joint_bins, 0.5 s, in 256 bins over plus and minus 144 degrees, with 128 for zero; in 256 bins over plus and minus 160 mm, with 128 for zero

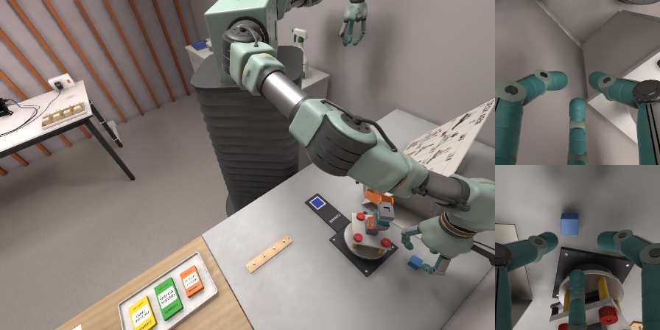R joints 77 55 -104 56 -103 77 -47, 525 -523 91, -1 0 -100, -90 -44 0, 46, tips 0 -31 146, 27 15 147, -27 15 146. L joints 75 63 -61 121 143 -136 137, 405 325 315, 0 0 -100, -87 -50 0, 25, tips 0 21 146, 18 -10 146, -18 -10 146. Torso joints 439. Base. Camera 205 -814 725, -23 65 -72, 97 18 -14

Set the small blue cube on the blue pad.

127 127 128 126 129 128 127 82 128 128 128 128 128 128 128 128 128 128 128 128 128 128 128 128 46 128 128 128 128 128 128 128 128 128 128 128 128 128
